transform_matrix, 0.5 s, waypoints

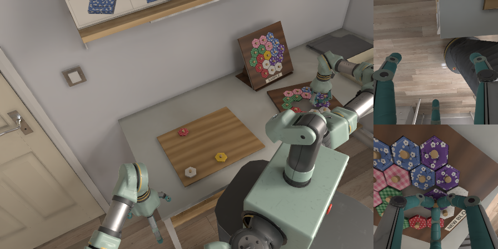R 154 -705 839, 0 -1 -100, -74 67 0, 8, tips 0 -12 131, 10 6 132, -10 6 132. L 375 252 959, 0 0 -100, 0 -100 0, 142, tips 0 82 147, 71 -41 147, -71 -41 147. Base. Camera -57 435 1781, 51 -50 -70, -78 -61 -14
right matrix: -0.669 -0.744 0.000 0.154 -0.744 0.669 -0.006 -0.705 0.005 -0.004 -1.000 0.839; gripper: 0.008; thumb: 0.000 -0.012 0.131; index: 0.010 0.006 0.132; middle: -0.010 0.006 0.132
left matrix: 1.000 0.000 -0.001 0.375 0.000 -1.000 -0.001 0.252 -0.001 0.001 -1.000 0.959; gripper: 0.142; thumb: 0.000 0.082 0.147; index: 0.071 -0.041 0.147; middle: -0.071 -0.041 0.147
base: 0.000 0.000 0.000

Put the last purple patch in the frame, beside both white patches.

right matrix: -0.672 -0.741 0.000 0.157 -0.741 0.672 0.004 -0.703 -0.003 0.003 -1.000 0.837; gripper: 0.000; thumb: 0.000 -0.005 0.127; index: 0.001 0.000 0.125; middle: 0.000 0.000 0.125
left matrix: 1.000 0.000 0.000 0.375 0.000 -1.000 -0.001 0.252 0.000 0.001 -1.000 0.959
